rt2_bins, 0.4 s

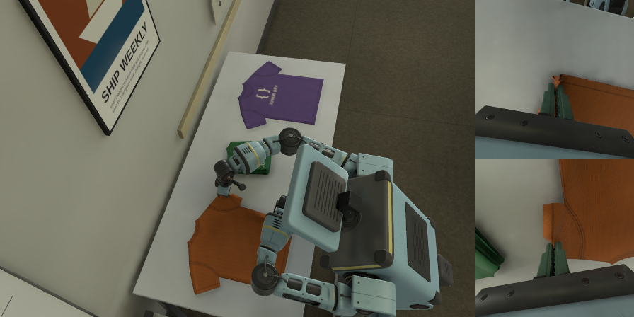R 672 -172 61, 7 1 -100, 6 100 1, 4. L 380 -78 29, 0 -6 -100, 8 99 -6, 5. Base. Camera 302 623 1638, 19 -52 -83, -98 -19 -10

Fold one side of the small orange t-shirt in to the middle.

0 128 149 154 128 118 128 244 128 135 137 118 129 128 240 128 128 128
